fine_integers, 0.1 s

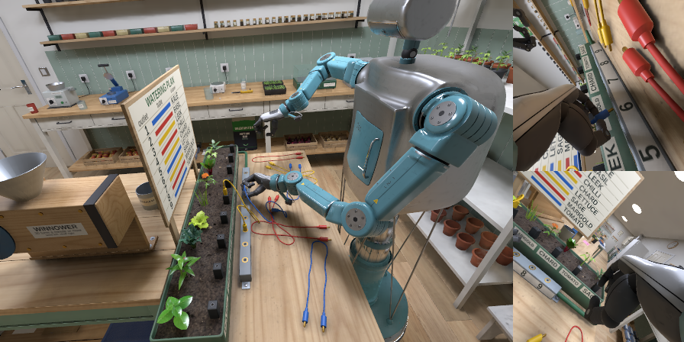R 445 -332 175, 36 0 -93, 93 0 36, 12, tips 17 28 106, 18 66 108, 6 44 74. L 551 -55 68, 91 20 -37, -27 95 -17, 0, tips 20 -36 105, 18 -57 108, 6 -45 63. Base. Camera 479 717 652, 1 -84 -54, -100 3 -7
44458,-33153,17519,20173,20206,3730,1207,1737,2763,10645,1765,6584,10801,617,4356,7417,55092,-5491,6769,-3791,19138,216,0,2017,-3612,10505,1847,-5710,10755,627,-4487,6267,0,0,0

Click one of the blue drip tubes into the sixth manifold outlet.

44442,-33156,17527,20171,20204,3732,1240,1696,2676,10701,1761,6598,10807,616,4358,7431,55078,-5444,7089,-3276,19496,1060,0,2016,-5111,9656,2247,-3960,9605,627,-4587,6117,12,-1,0
